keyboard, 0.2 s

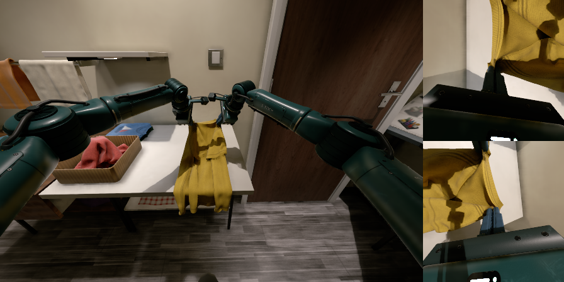R 36 260 599, -34 76 56, -7 -61 79, 3. L -96 264 597, 9 79 60, -6 61 -79, 3. Base. Head -1 31. Camera 427, 0 52 85, 100 0 0

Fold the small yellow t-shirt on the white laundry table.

R> a1 f5 w13 i3 x2 L> f6 w13 i3 x2
